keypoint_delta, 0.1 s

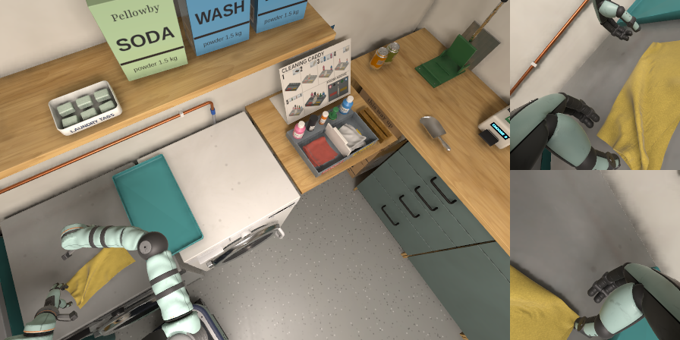R -569 1162 174, 30 92 -25, -52 38 76, 32, tips 12 17 105, 18 62 106, 4 61 105. L -654 1163 -35, -1 100 4, 49 4 -87, 49, tips 13 -9 105, 18 -70 105, 4 -71 105. Base. Camera 1234, 4 92 39, 100 -4 0

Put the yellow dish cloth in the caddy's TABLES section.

R497496487514500504482507515t500491500i500509500m500509500 L508498505493501497507501504t500500500i500500501m500501501 B500500500
